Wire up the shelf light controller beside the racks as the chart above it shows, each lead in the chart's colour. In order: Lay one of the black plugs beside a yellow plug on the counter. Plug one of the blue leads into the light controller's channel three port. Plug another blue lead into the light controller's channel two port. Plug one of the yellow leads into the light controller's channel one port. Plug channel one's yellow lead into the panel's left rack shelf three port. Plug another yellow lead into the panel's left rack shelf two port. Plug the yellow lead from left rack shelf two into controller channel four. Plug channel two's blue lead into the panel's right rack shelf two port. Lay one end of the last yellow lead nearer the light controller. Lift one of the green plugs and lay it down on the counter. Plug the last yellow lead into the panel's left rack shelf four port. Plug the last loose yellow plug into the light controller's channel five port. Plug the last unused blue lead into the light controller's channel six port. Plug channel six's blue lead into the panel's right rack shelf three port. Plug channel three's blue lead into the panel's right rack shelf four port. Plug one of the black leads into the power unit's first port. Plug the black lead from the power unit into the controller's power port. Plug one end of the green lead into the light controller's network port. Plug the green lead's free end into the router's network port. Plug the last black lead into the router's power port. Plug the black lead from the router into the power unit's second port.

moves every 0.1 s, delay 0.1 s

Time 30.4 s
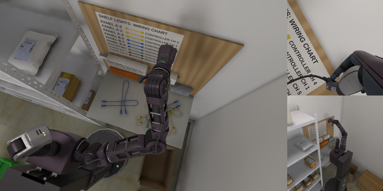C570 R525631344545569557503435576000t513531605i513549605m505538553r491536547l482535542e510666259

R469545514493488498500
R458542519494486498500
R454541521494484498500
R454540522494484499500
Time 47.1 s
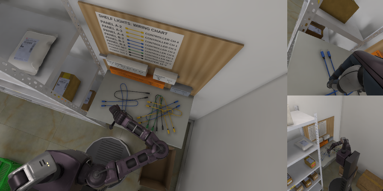C570 R451751309501600500439501579000t513534605i514544606m505536562r492534555l482533550e517705248

R499500499500497500500t501510496i501490496m500500498
R499501497500494500500t501499499i500501499m500500501r499500500
R500502497500489500500t500489500i499513501m500500502r500500502l500500501
R501504498500485500500t500487500i499515500m500500502
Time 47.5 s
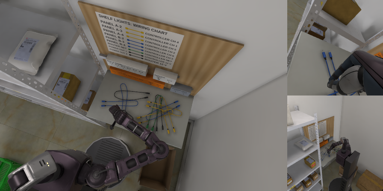C570 R451751308501600500435501576000t512534604i514544605m505536561r492534554l482533549e517705248

R503506501500482500500i499512500
R505509503500481500500
R507512506500481500500
R508514508500482500500
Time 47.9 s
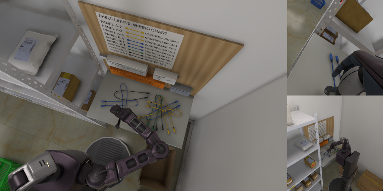C570 R453754309501600500418501558012t512522604i513557605m505536562r492534555l482533550e517705248

R508516510500482500500
R508517510500481500500
R507519509500481500500
R505520507500481501500
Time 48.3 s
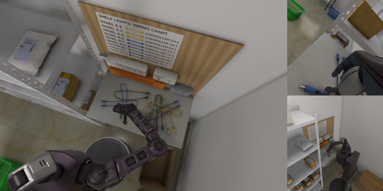C570 R456761312500600500406500535012t512522604i513557605m505536562r492534555l482533550e515707251

R503519505500484500500
R502515503501488500500
R500509501501493500500
hold
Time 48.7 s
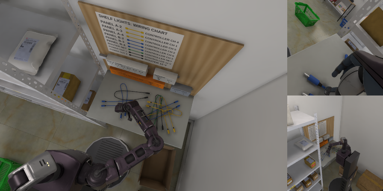C570 R458768314499600500401499516012t512522604i513557605m505536562r492534555l482533550e512712256

R499500499500499499500
R499500499
hold
R499501498
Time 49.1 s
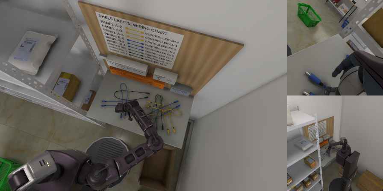C570 R458768314500600500401500514012t512522604i513557605m505536562r492534555l482533550e511712256

R499504493500499500500
R499507489500497500500
R498510487500497499500e502500496
R498511489500498499500
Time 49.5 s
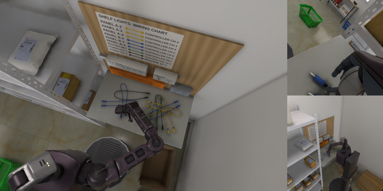C570 R458770311500600500401500512012t512522604i513557605m505536562r492534555l482533550e512713255

R499511494
R499511498
R499510500
R499509500
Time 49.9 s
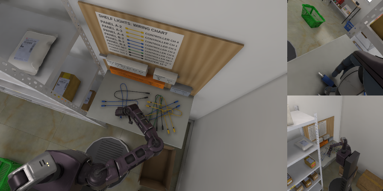C570 R458775309500600500401500511012t512522604i513557605m505536562r492534555l482533550e512714254

hold
hold
hold
hold
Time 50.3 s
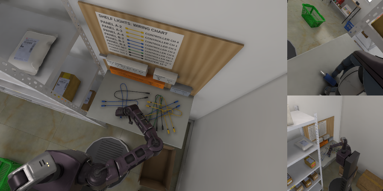C570 R458777309500600500401500511012t512522604i513557605m505536562r492534555l482533550e511715254

Ri499500501
hold
hold
R499502500
